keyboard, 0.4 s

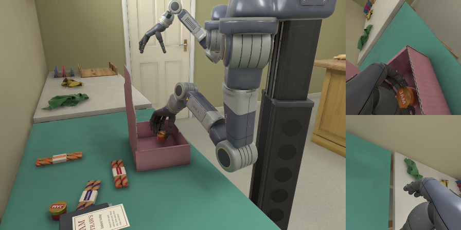R -102 129 1278, 0 100 0, -100 0 4, 96, tips 15 -12 123, 21 106 124, 4 106 125, -13 107 122, -28 104 102. L -44 434 936, -23 96 -14, 51 0 -86, 39, tips 15 -19 125, 21 -72 125, 4 -73 125, -12 -67 122, -28 -68 109. Base. Camera 485, 0 35 94, 100 0 0

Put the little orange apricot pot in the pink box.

L> f18 x15
